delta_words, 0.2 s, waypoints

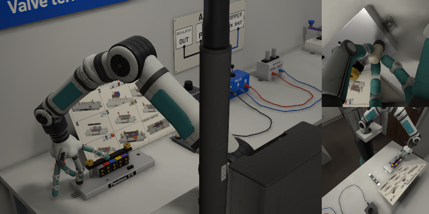R -310 866 1249, 23 97 9, -62 8 78, 20, tips 0 -18 147, 104 -34 136, 11 15 146, -10 15 147, -104 -33 136. Base. Camera 935, -2 45 89, 100 3 0

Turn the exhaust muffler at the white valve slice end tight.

R right 1 up 1 ccw 27 open 4t500499500i499500500m501501500r499502500l500500500 B500500500
